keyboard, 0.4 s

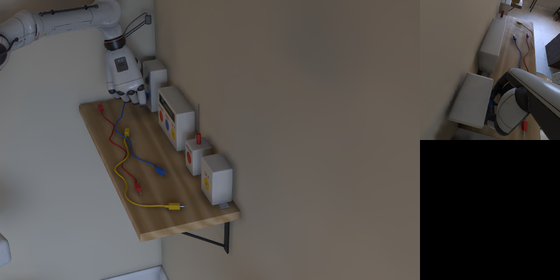R -194 1016 1918, 19 86 47, 21 43 -88, 0, tips 22 52 153, 26 80 157, 9 64 89, -15 61 80, -31 59 72. Base. Camera 1050, 1 52 85, 100 -1 0

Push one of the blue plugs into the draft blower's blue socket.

> z4 thumb -1 -10 3 index -2 11 5
